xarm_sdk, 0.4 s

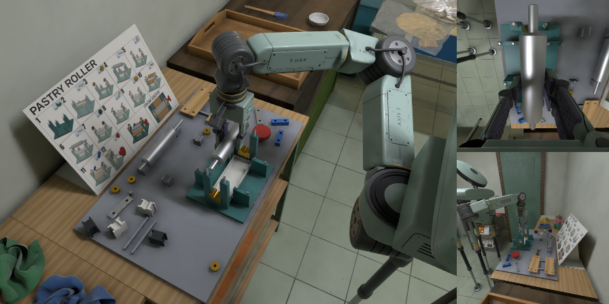R 606 -77 198, 1 0 -100, 100 0 1, 35. Camera 345 428 845, 30 -56 -77, -88 -47 0
arm.set_servo_cartesian([605.6, -77.1, 198.3, 179.3, 0.2, 90.0])
arm.set_gripper_position(246)

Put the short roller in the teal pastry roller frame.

arm.set_servo_cartesian([600.3, -77.0, 114.7, 180.0, -0.1, 89.9])
arm.set_gripper_position(182)
